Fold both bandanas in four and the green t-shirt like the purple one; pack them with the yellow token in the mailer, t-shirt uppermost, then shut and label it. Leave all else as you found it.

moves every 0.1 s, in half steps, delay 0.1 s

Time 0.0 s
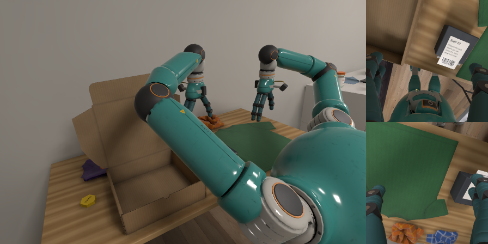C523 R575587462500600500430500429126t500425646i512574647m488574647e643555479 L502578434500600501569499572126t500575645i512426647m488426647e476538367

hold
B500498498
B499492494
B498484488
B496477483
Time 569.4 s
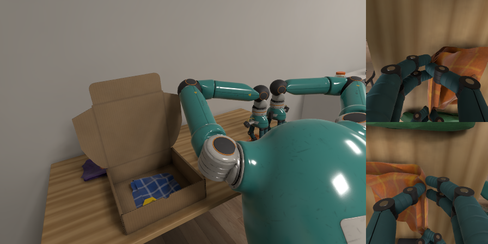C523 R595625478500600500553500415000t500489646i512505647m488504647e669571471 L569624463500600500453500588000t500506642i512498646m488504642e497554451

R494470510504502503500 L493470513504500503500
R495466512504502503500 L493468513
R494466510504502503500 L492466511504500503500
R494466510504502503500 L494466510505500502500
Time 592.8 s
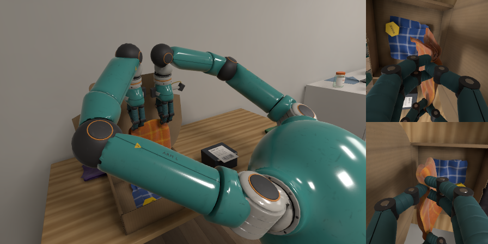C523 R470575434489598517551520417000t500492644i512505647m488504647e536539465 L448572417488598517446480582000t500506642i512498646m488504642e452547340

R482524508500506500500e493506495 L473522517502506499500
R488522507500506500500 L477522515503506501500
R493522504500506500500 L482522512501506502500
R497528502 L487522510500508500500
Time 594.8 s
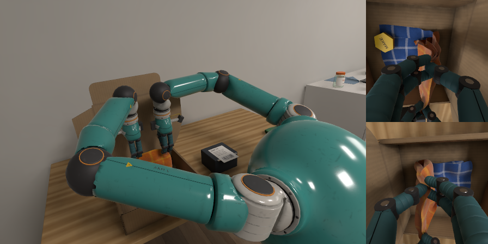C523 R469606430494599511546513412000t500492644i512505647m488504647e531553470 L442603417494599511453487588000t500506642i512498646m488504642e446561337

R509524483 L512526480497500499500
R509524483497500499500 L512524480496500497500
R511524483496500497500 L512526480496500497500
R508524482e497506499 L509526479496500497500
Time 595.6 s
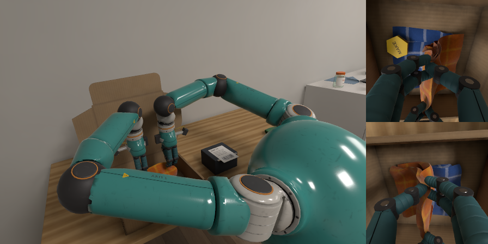C523 R473616423496600507547508412000t500492644i512504647m488504647e529557471 L447614408496600507453492588000t500506642i512498646m488504642e445564330

R507524484496500497500 L510526481496500497500
R509524483497500499500 L510526481
R509526483497500499500 L510526481497500499500
R507524484497500499500 L508526482497500499500
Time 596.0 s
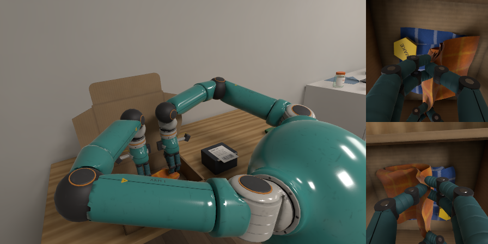C523 R475622419498600504547505412000t500492644i512505647m488504647e527560471 L449620404498600504453495588000t500506642i512498646m488504642e444566327

R508522486497500499500 L507524484496500497500
R508520486497500499500 L508522486
R507518487 L508520486
R506516490497500499500 L507518487497500499500
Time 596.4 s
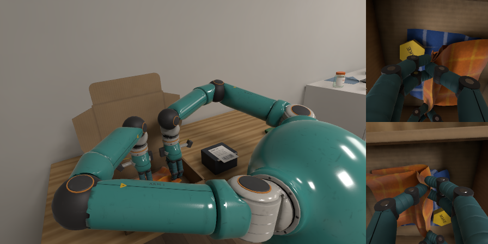C523 R477627416498600503547503412000t500492644i512504647m488504647e526562470 L451625400499600502453497588000t500506642i512498646m488504642e444568325

R506514490 L505516488
R504512491499500498500 L504514491
R504512491499500498500 L504512491499500498500
R503510494 L504512491
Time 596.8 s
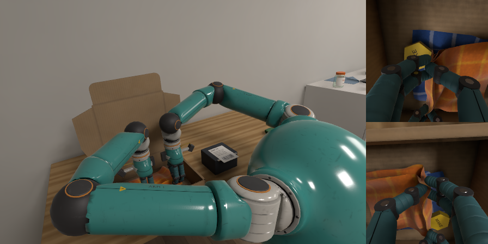C523 R478630413499600501547502412000t500492644i512504647m488504647e525564470 L452628398499600501453498588000t500506642i512498646m488504642e444569323

R504508495497500499500 L503510494
R503506496 L503508496497500499500
R503506496e502494499 L503506496
Re500494496 Le500498500
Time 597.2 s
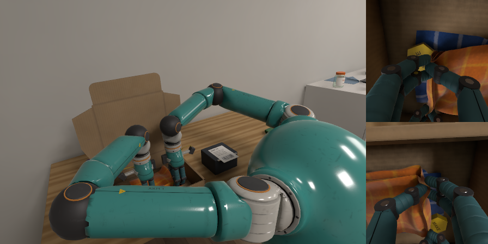C523 R479632412500600500547500412000t500492644i512504647m488504647e525566470 L453631396500600500453500588000t500506642i512498646m488504642e444570322

L501502497
R500500500
hold
hold
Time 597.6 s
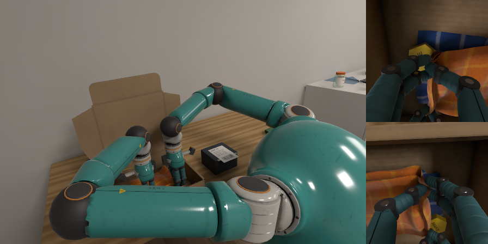C523 R479632412500600500547500412000t500492644i512504647m488504647e525565470 L454631396500600500453500588000t500506642i512498646m488504642e444570322

hold
R501500497t500522487i500481489m500481489 L501500497t500485491i500517490m500508495
R503500496t500506495i500497495m500497495 L503500496t500499498i500501497m500493501
R503500494t500487500i500515499m500516499 L503500496t500516503i500482500m500476504
R503500494t500480502i500521500m500521500 L503500496t500522504i500479501m500471505
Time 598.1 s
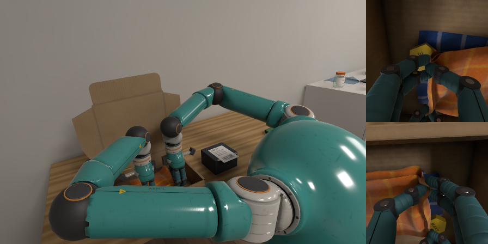C523 R479632411500600500547500412000t500491643i512506646m488506646e525565470 L454631395500600500453500588000t500506641i512496645m488501642e444570322

Rt500479503i500523501m500522501 Lt500523504i500476501m500475503
R503500496t500489501i500512500m500512500 L501500497t500511502i500487501m500487501
R504500495t500497500i500504500m500504500 L503500496t500503500m500495500
R503498494 L503498496i500499500
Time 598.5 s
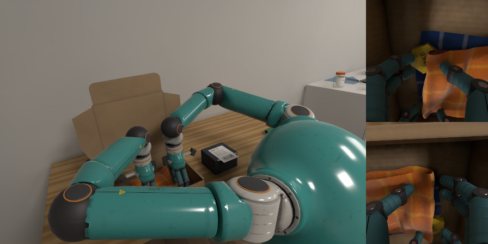C523 R480632410500600500547500412039t500471646i512527646m488527646e525565469 L454631395500600500453500588038t500529646i512473647m488474646e444570321

R502498495 L503498496
R502500495
R503500496 L501500497
R503500496 L503500496
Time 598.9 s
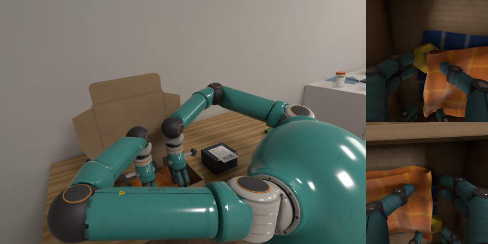C523 R480632409500600500547500412038t500471646i512527647m488527646e525565469 L455631394500600500453500588038t500528645i512473647m488473646e444570321

R503498496 L503500496
R502498495 L503498496
R503492496 L501492497
R502484499 L499484498
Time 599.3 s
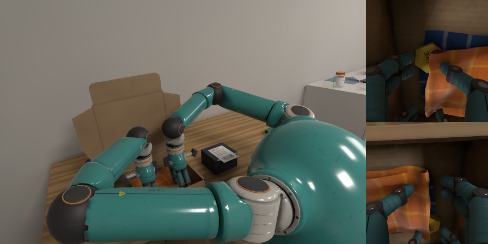C523 R481632408500600500547500412038t500471646i512527647m488527646e524564468 L455631393500600500453500588038t500528645i512473647m488473646e445570320

R500474500500502500500 L500474500
R498470501 L501468502
R498462501 L499462503
R499456503 L497458504
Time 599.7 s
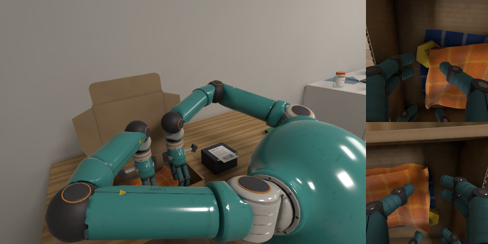C523 R481626408500600500546500411038t500471645i512527647m488527646e525562468 L455625393500600500453500588038t500528645i512473647m488473646e445568320

R497452506e510470497 L496452505
R496450509 L495450507
R494452510 L494452510
R494456510 L495456512e504478511
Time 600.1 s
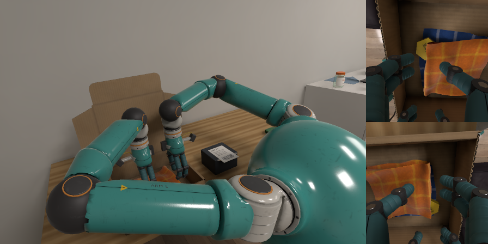C523 R480615410500600500546500411038t500471646i512527647m488527646e527557468 L454614394500600500453500588038t500528645i512473647m488473646e446565321

R492462514 L493462516
R493470516 L493470516
R496484509 L496484509
hold
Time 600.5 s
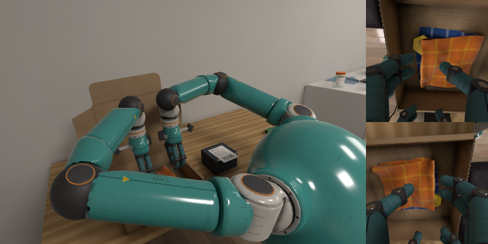C523 R479608412500600500546500411038t500471645i512527647m488527646e528554468 L453607397500600500453500588038t500528645i512473647m488473646e446561324

hold
R502496503500498500500t500496500i500504500m500504500 L502496503t500504500i500496500m500496500
R505490509500496500500 L507490508501498502500
R510482517500494500500t500497500 L517480514501494502500
R516476525500492500500 L525474520500490500500
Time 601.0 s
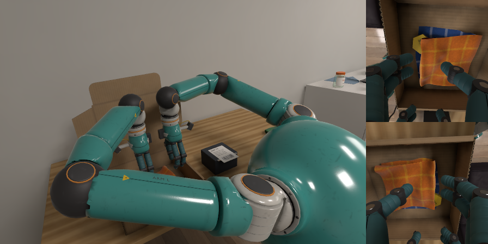C523 R479607413500600500548500412043t500469646i512530647m488530646e529553468 L453606398500600500453500588043t500531645i512471647m488470647e446560325

R526470534499488498500 L535470526500486500500
R532468542501486497500 L543468531500484500500
R535472547502482499500e538486536 L550472532500484500500
R537476546500480500500 L555478533500482500500
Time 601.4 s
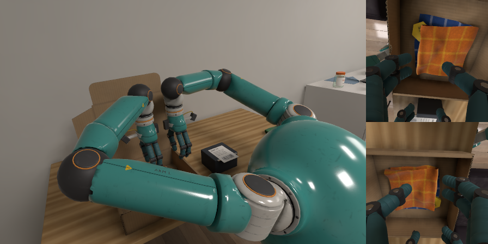C523 R484601420500600500555500416045t500468646i512531647m488531646e534552474 L460600403499600500444500583045t500532645i512469647m488469647e447557332

R541480546500480500500 L558482534500480500500
R545484548500480500500 L558486534500478500500
R546486550499480498500 L558488534502478499500e515476544
R545488548499480498500 L561490535502478499500e519472542
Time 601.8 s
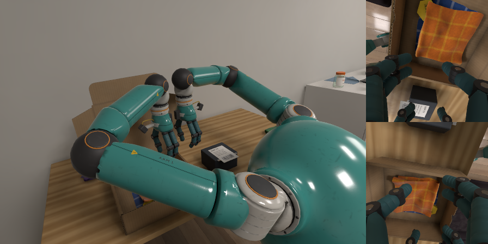C523 R493596430500600500567500425045t500468646i512531647m488531646e544551483 L473595411499600500433499574045t500532645i512469647m488469647e449552342

R545490548502478499500 L562492534500478500500
R546494550502478499500e552504535 L562494534500480500500
R546494550500478500500e556506535 L561496532500480500500
R545496548500480500500e557508532 L560498533500480500500
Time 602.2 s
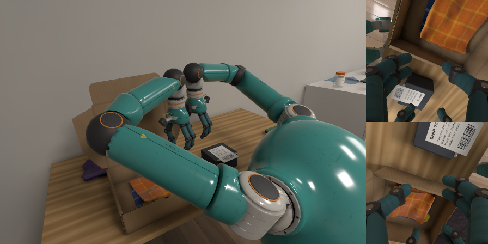C523 R503594441500600500578500437045t500468646i512531647m488531646e555552492 L486594418499600500422499562045t500532645i512469647m488469647e454547352

R545498548499480498500 L560498533502480499500
R545498548499478498500 L561498532501480497500
R545498548502478499500 L561498532499480498500
R542498547502480499500 L559498531500480500500
